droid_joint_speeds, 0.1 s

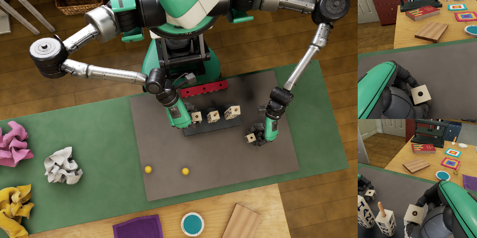R joints 138 55 -103 128 -100 55 -86, 491 -34 996, 2 52 -86, 100 -3 1, 16, tips 15 24 124, 15 65 125, 7 45 63, -10 42 56, -22 42 51. L joints 126 67 -122 112 -115 32 -98, 596 193 830, 10 -51 -86, -98 -19 0, 15, tips 15 -25 124, 15 -67 125, 6 -43 72, -10 -41 64, -21 -39 58. Torso joints 140. Base. Camera 602 -119 1865, -13 3 -99, 19 98 0

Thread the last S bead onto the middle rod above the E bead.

[-0.12, 0.01, -0.08, 0.07, -0.23, -0.07, 0.11, 1.00, 0.000, 0.000, 0.000, 0.000, 0.000, 0.000, 0.000, 0.000, 0.000, 0.000, 0.000, 0.000, 0.000, 0.000, 0.000, 0.00, 0.00, 0.00, 0.00, 0.00, 0.00, 0.00, 1.00, -0.001, -0.010, -0.002, 0.000, 0.000, 0.000, -0.003, -0.001, -0.018, 0.000, 0.000, -0.017, 0.002, -0.005, -0.015, 0.000, 0.000, 0.000, 0.00]
